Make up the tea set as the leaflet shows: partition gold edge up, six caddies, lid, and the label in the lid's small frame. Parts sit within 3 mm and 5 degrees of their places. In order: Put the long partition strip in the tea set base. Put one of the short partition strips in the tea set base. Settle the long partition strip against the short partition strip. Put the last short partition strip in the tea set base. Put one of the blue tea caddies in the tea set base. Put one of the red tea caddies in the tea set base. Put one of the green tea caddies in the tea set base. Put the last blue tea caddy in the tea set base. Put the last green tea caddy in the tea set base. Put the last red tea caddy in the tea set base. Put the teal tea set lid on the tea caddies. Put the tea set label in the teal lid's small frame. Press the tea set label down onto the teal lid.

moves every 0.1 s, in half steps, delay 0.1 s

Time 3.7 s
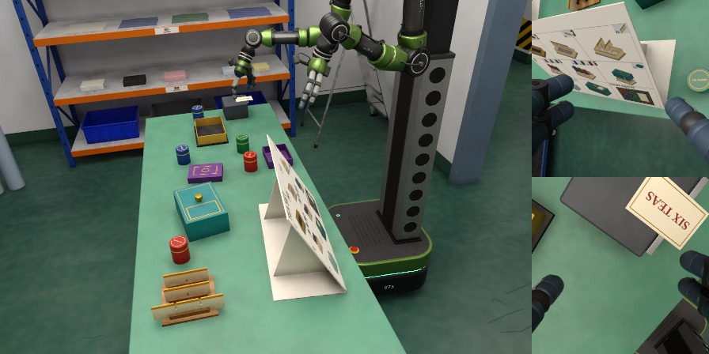C533 R465680710492598516560492579088t500447645i512552647m488552647e566616717 L523632563464573442480555581072t500545645i512456647m488456647e618619612

Rt500512500i500488500m500488500 L475498551546450519500
Rt500512500i500488500m500488500 L473498553546450519500
Rt500512500i500488500m500488500 L475496551547450517500
Rt500512500i500488500m500488500 L476496552547452517500
Rt500512500i500488500m500488500 L476496549545452516500
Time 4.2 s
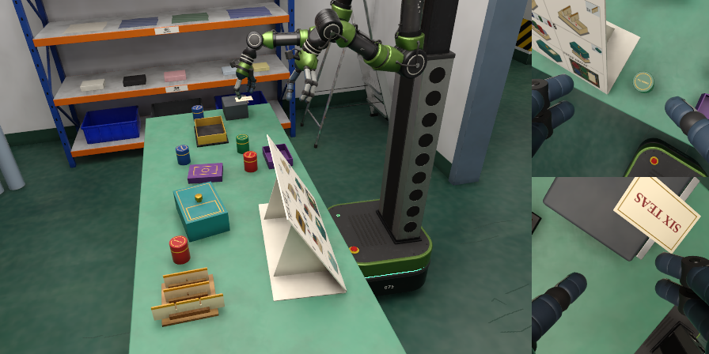C533 R466682712492598518560490579054t500464646i512535647m488535647e567616717 L518632573472585455449526582072t500545645i512456647m488456647e615619611

Rt500512500i500488500m500488500 L478498546544456515500
Rt500504499i500497499m500497499 L485498534532468511500
Rt500514495i500489497m500489497
Rt500503499i500498499m500498499 L500498507506494502500
Rt500510497i500491498m500491498
